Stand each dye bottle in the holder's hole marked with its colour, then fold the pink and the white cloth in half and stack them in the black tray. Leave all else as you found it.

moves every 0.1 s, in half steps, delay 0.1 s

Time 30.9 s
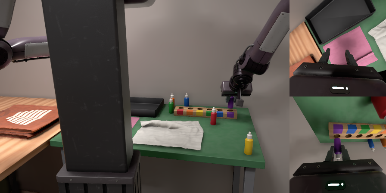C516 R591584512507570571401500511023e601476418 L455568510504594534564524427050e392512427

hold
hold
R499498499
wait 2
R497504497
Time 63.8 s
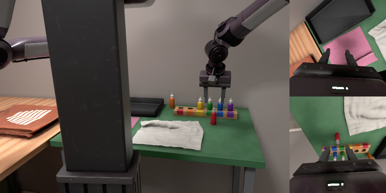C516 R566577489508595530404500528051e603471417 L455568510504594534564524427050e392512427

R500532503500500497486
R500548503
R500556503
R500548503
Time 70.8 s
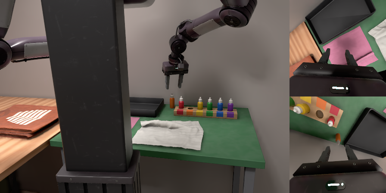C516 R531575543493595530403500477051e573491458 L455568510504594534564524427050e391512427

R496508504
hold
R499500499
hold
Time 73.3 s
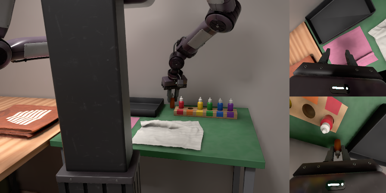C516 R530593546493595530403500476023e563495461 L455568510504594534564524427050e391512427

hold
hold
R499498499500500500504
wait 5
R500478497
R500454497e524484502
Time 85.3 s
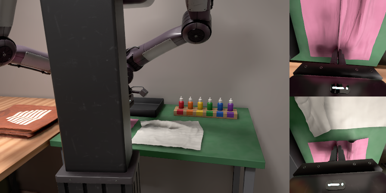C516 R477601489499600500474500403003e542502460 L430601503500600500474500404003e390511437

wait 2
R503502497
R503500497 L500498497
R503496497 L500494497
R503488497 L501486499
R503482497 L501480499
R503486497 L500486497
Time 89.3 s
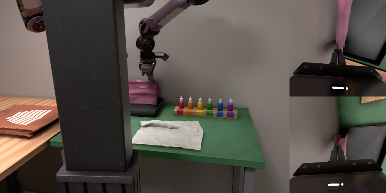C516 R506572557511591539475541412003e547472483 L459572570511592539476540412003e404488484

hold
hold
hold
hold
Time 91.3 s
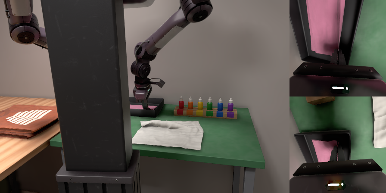C516 R498598527507597525474526407003e544486476 L450598541507597525474526407003e398498472

R501498499500500500500 L501496499
hold
hold
hold
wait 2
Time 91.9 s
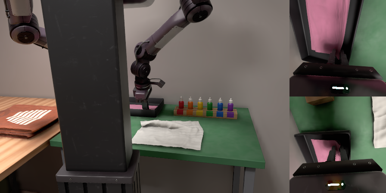C516 R498598527508597525474526407014e544486476 L450598541506597525474526407014e398498472

hold
R501494493494500503500 L499496493493500501500
R499490487489500503500 L497490486489500503500
R497482483486500503500 L497480483487500504500
R496474479487500504500 L496472479487500504500
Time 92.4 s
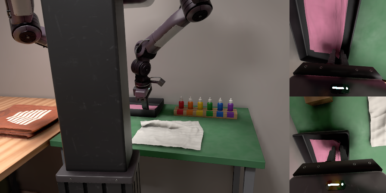C516 R498597526506598520473520406014e544485476 L450597539505598520474520406014e398497473

R496460476491500503500 L496460476491500503500
R499452473494500500536 L495454472494500503537
R504458473496500501500 L503458475496500501500
R517470475e531484503 L514470475
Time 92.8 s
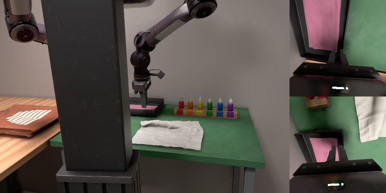C516 R497589521504599514473514405014e549483477 L449589534503599514473514405014e396496473

R539486459497498500500 L537486458497498500500
R557500441496498501500 L556498440496498501500
R567506428494498503500 L567504428493498501500
R570504423494498503500 L569504424493500501500
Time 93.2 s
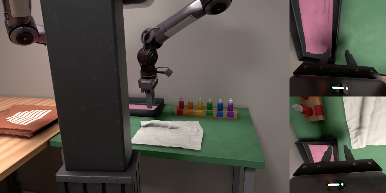C516 R506586511503599511474512404046e560480475 L458586524503599511474511404051e396498471

R570504423493498501500 L567504423494500503500
R569506424494498500500e564484462 L567504426496498501500e541518493
R567506426496498501500 L567506426494498500500
R567504426494498503500 L564506426494498500500
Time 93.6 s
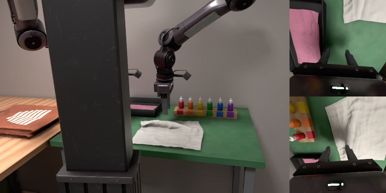C516 R521588494502600507475507403050e576478466 L473588508501600507475507403051e404503468

R567506426493498501500 L566504424493498501500
R567506426493498501500 L566504424
R564504428494498500500 L561504428496500501500
R557502435496498501500 L553504437496500501500
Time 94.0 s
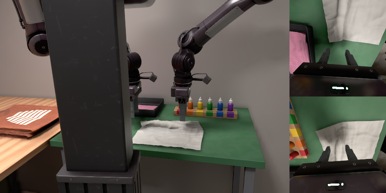C516 R536589478500600502477502403050e590474454 L487589491500600503476503403051e414508464

R540502452496498501500 L540502452496500501500
R526502469 L523502469497498500500
R511500486 L511500486
R503500494 L501500493499500499500
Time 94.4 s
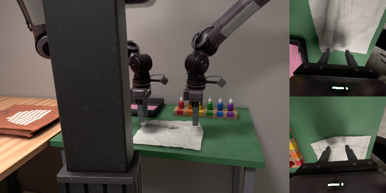C516 R545590469500600500478500402050e596471445 L495590483500600500477500403051e421510461

R501498496
L500500497
hold
L500498497
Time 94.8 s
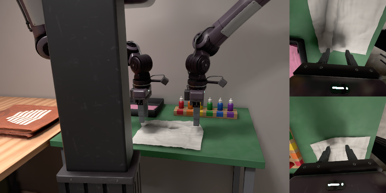C516 R545589468500600500478500402050e597470444 L496590482500600500477500403051e422510461

hold
hold
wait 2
R496500499
R493500499 L494500497
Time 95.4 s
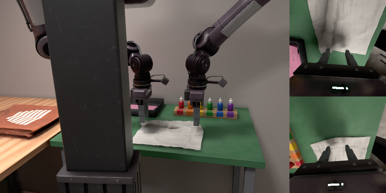C516 R545590469500600500478500403050e597470444 L496590482500600500477500403051e422510461

Re496498510 L493500499
hold
R499498499
L499498499
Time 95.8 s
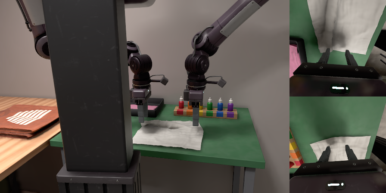C516 R544590469500600500478500403050e596470446 L495590482500600500477500403051e421510461

R500498497500500500488 L500500497500500500485
L506508494
R497502497 L510518490
R494520497 L513530490
R496540496 L511536492
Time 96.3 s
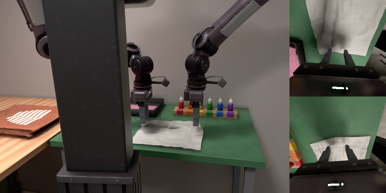C516 R545590468500600500478500403047e597470445 L497592481500600500477500403035e423510461

R496546496 L504532496
R496540496 L500524497
R494528497 L497518497
R497516497 L499514499
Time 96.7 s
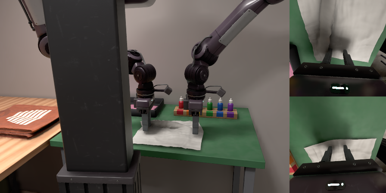C516 R544599468500600500478500403038e593475447 L498599480500600499477499403036e425510461

R499506499
hold
L499502499
L499502499500500500500
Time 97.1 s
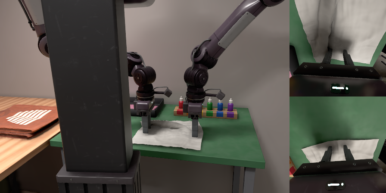C516 R544601468500600500478500403038e592476448 L498601480500600500477500403036e425509461

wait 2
R499502499500500500490 L499502499500500500490
R499502499500500500490 L499502499500500500490
R499502499500498500490 L499502499500502500490
R499502499500500500500
L499502499500500500490
R500502497500500500490 L497502497500498500490
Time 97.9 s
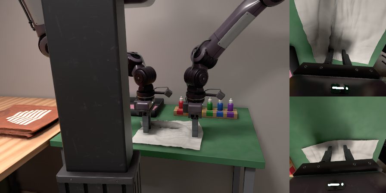C516 R544601468500600500478500402031e592476448 L498601480500600500476500403027e425509461

R500502497500498500490 L497502497500500500490
R500502497500500500490 L497502497500500500491
R500502497500502500490 L497502497500500500493
R500502497500500500500 L496502499500500500495
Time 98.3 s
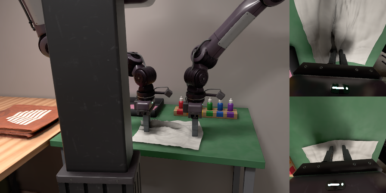C516 R544601468500600500478500402029e592476447 L499601480500600500476500403009e425509461

R500502497500498500490
R500502497500500500490
R500502497500502500495
R500502497500500500495
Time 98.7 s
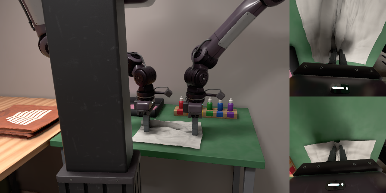C516 R544601468500600500478500402011e592476447 L499601480500600500476500403008e425509461

R500502497500500500495
hold
L496500499500498500500
R500498497 L496498499
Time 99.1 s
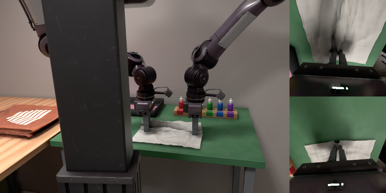C516 R544601468499600500478500402008e593476447 L499601480500600500476500403008e425509461

R500494497 L497494500
R500486500 L497486500
R499482499 L496480499
R499486499
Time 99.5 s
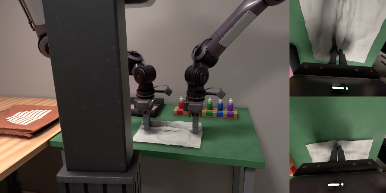C516 R544599468499600500478500403003e593476447 L499599480500600500477500403008e425510461

hold
L499498499
hold
hold
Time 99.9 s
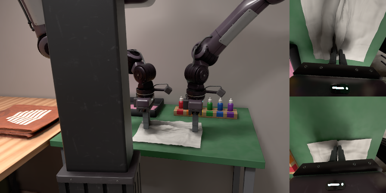C516 R544598468499600500478500403003e594475446 L498598480500600500477500403008e424510461

R487484504501500499500 L486484506501502499500
R473468513503502497500 L472468514504502499500
R455450522506504497500e491490525 L455450522506502500500
R443436528507504496500 L443436528507502499500
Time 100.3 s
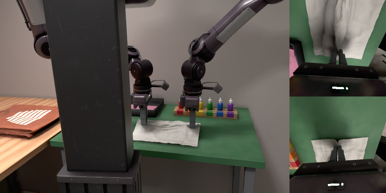C516 R540593470500600502477502403003e594474447 L495593482501600502476502403008e421510461

R436426532507504496500 L436428532507502499500
R435424533509504497500 L435426533507502499500e455488511
R442430532507502499500 L443430533507502499500e453464543
R447440526506500497500 L450436529507502499500e448436579
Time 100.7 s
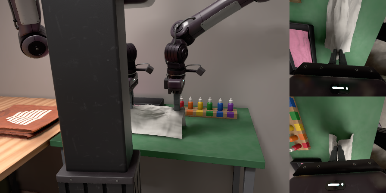C516 R527578478502600508474508404003e590473454 L482577490503600508474508404008e409508462

R449442531506500497500 L450440532506502500500e446420584
R444438546507500499500 L444440546506500500500e444418569
R446442565509500497500 L446444565507500499500e447416555
R455458583511502494500 L455458583510500496500e454418545
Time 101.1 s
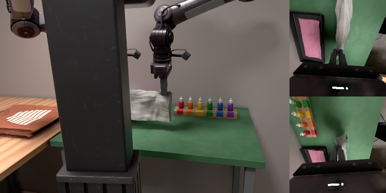C516 R515564487503599513474513404003e583471464 L471564499503599514474514405007e397493477

R467476597514502494500 L468474599513500496500e469432534
R479488604514500497500 L478486606513500496500e484456521
R486494606514500497500 L488494607513500496500
R488496607514500497500 L488496607514500497500
